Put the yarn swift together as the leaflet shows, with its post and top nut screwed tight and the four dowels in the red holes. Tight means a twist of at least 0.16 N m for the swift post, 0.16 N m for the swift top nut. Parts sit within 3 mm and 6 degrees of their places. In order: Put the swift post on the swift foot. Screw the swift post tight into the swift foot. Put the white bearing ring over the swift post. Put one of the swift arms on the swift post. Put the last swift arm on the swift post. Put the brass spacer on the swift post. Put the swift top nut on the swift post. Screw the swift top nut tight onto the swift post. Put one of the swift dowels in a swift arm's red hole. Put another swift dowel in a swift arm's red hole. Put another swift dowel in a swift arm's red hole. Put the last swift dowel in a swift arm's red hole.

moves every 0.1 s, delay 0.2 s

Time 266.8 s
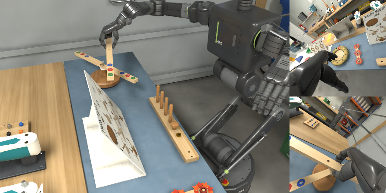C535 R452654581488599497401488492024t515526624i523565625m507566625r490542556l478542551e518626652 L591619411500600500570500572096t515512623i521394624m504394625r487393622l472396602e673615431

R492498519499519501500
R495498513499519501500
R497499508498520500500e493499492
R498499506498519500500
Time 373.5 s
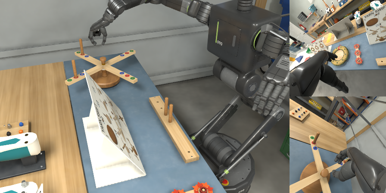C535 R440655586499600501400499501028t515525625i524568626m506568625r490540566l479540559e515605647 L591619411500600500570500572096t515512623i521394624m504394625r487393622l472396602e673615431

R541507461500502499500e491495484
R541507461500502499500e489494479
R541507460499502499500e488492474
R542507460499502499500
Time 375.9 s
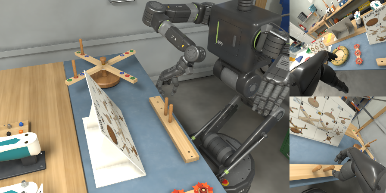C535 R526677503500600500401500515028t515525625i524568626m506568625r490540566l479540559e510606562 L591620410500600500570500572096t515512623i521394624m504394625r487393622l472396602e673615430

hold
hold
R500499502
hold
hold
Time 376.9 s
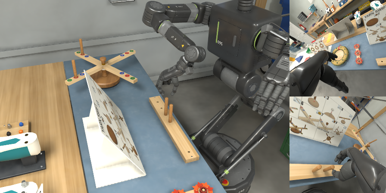C535 R526678503500600500401500515028t515525625i524568626m506568625r490540566l479540559e510607562 L591620410500600500570500572096t515512623i521394624m504394625r487393622l472396602e673615430

R499527502e502514495
R499520501
R500510501
hold
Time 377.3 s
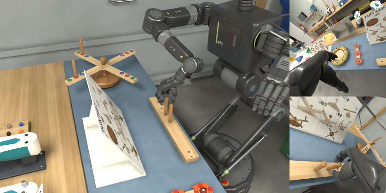C535 R526692503500600500401500515028t515525625i524568626m506568625r490540566l479540559e510615560 L591620410500600500570500572096t515512623i521394624m504394625r487393622l472396602e673615430

hold
Rt500504500i500497500m500497500
Rt500506500i500494500m500495500
Rm500495500
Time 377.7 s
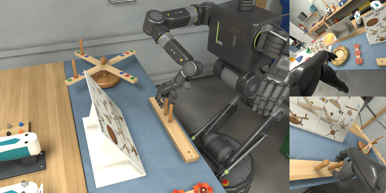C535 R526694503500600500401500515028t515525625i524568626m506568625r490540566l479540559e511617560 L591620410500600500570500572096t515512623i521394624m504394625r487393622l472396602e673615430

Rt500505500i500494500m500495500
Rt500505500i500494500m500495500
Rt500505500i500494500m500494500
Rt500505500i500494500m500494500
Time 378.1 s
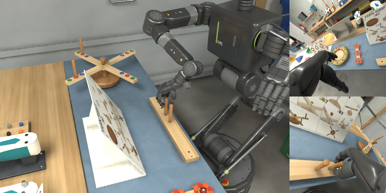C535 R526694503500600500401500515014t515532625i524561626m506562626r490540566l479540559e511617560 L591620410500600500570500572096t515512623i521394624m504394625r487393622l472396602e673615430

R500500501t500500499i500499499m500497499
Rt500506498i499497499
Rt501512496i499495498m500497498r500500498l500500498
Rt501513496r500500497
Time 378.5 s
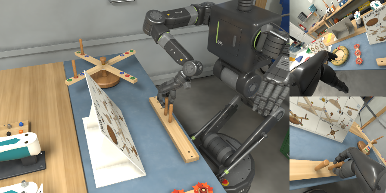C535 R526694503500600500401500515010t515532625i524557626m506557626r490540566l479540559e511617560 L591620410500600500570500572096t515512623i521394624m504394625r487393622l472396602e673615430

Rt501510497i499495498r500500497l501500497
R500499501t501509498m500496498r500500497
Rr500500497l501500498
Rr500500497l500500498
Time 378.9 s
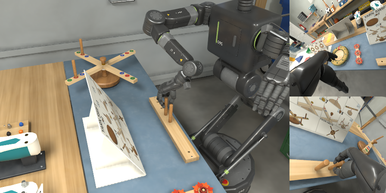C535 R526694503500600500401500515008t515535624i525557626m506558626r490540563l479540557e511617560 L591620410500600500570500572096t515512623i521394624m504394625r487393622l472396602e673615430

Rr500500497l500500498
R500495501t501510497l500500498
R500488501i498494498r500501497l500501498
R499478502l500501498
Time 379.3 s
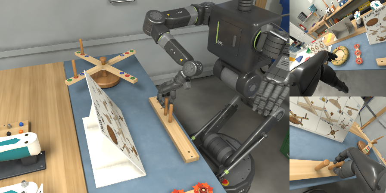C535 R526694503500600500401500515008t515535625i525557626m506558625r490540559l479540554e511617560 L591620410500600500570500572096t515512623i521394624m504394625r487393622l472396602e673615430

R497468503m499495498
R491463510t501511497r500501499l500501499e494475515
R481463521500502500500l500501499e489473528
R473468531500503500500m500495498r499501499e486477539
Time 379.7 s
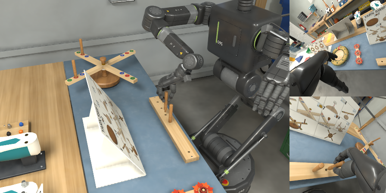C535 R525684504500600500401500515008t515535625i524557626m506558625r490541557l479541552e510612562 L591620410500600500570500572096t515512623i521394624m504394625r487393622l472396602e673615430

R468474536500503500500r499501499e487483543
R466478538500503500500t502512496i499493498r499502499e489485546
R466479538500504500500e491487548
R466478538500504500500r500501500e495487548
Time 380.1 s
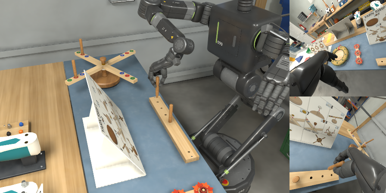C535 R514672516500600500402500519008t515535625i524557626m506558625r490542556l478542551e505603577 L591620410500600500570500572096t515512623i521394624m504394625r487393622l472396602e673615430

R466479538501504500500
R466479538501503500500
R466480538500503500500
R466478538500504500500
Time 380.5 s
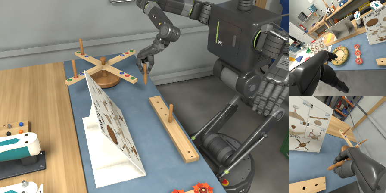C535 R500663532500600500403500524007t516536624i525557626m506558625r490543556l478542551e502598597 L591619410499600500570500572096t515512623i521394624m504394625r487393622l472396602e673615431

R466478538500504500500e508494543
R467484537500503500500e509497539
R469495535500503501500t500511496i498493497m500494497e508503534
R475507528500503501500
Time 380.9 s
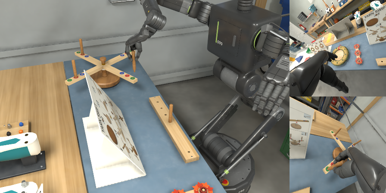C535 R486655548501600500404501529007t516536624i525557626m506558625r490543556l478542551e504596617 L591619410500600500570500572096t515512623i521394624m504394625r487393622l472396602e674615431

R487518515
R497518504
R500510501
hold
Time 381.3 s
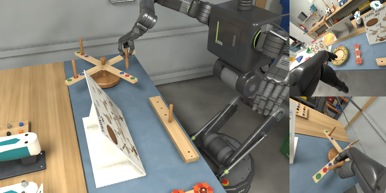C535 R477659557500600499405500532007t515535624i524557625m506558625r490543556l478542551e506599627 L591619410500600500570500572096t515512623i521394624m504394625r487393622l472396602e674615431

hold
hold
R499508500501500500500
R499516500502500501500
R499517500502500501500
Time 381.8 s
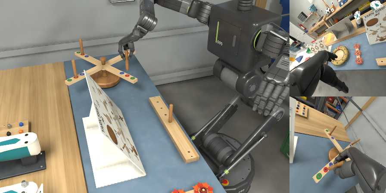C535 R478660557500600500405500532007t515535624i524557625m506558625r490543556l478542551e506600627 L591620410500600500570500572096t515512623i521394624m504394625r487393622l472396602e673615431

R500512500
R500506501
R500502501
hold
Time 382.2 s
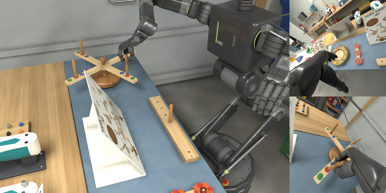C535 R477666556499600502405498532007t515535624i524557625m506558625r490543556l478542551e505602625 L591620410500600500570500572096t515512623i521394624m504394625r487393622l472396602e673615431

hold
R500501501
R500502501
R500503501
R500503501
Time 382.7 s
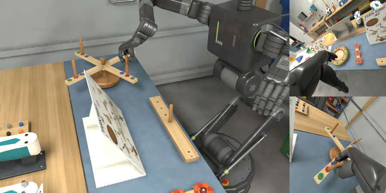C535 R477667556499600502405498532007t515535624i524557625m506558625r490543556l478542551e505603625 L591620410500600500570500572096t515512623i521394624m504394625r487393622l472396602e673615431

R500505501
R500507500e498500497
R500508500
R500507501
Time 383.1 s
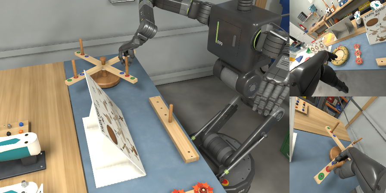C535 R477669557499600502405498532007t515535624i524557625m506558625r490543556l478542551e504604625 L591620410500600500570500572096t515512623i521394624m504394625r487393622l472396602e674615431

R500505502
hold
hold
Rt501509497i499495498m500496498
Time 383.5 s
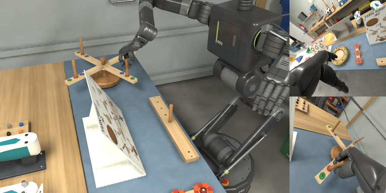C535 R477672556499600502405498532007t515535624i524557625m506558625r490543556l478542551e504604624 L591620410500600500570500572096t515512623i521394624m504394625r487393622l472396602e674615431

Rt500503499i499498499m500499499
Rt500499500i500501500m500501500
Rt500499500i500501500m500501500
Rt500498500i500502500m500502500
Rt500498500i500502500m500502500
Rt500494500i500507500m500506500r500499501l500499501
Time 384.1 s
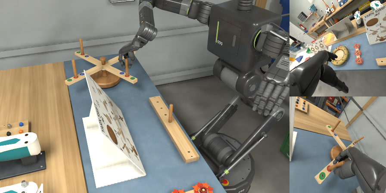C535 R477672556499600502405498532011t515533624i524559625m506560625r490543556l478542551e504604624 L591620410500600500570500572096t515512623i521394624m504394625r487393622l472396602e674615431

Rt500493500i500509500m500508500r500500503l500500503
Rr500499505l500499503
Rr500499503l501498506
Ri499501500r500497504
Rr500499504l500500503
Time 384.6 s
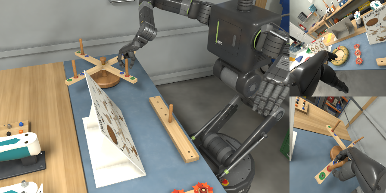C535 R477672556499600502405498532026t515526624i524567625m506568625r490542559l478541554e504604624 L591620410500600500570500572096t515512623i521394624m504394625r487393622l472396602e674615431

Rr500499505l500500502
Rr500500502
Rr500500502
hold
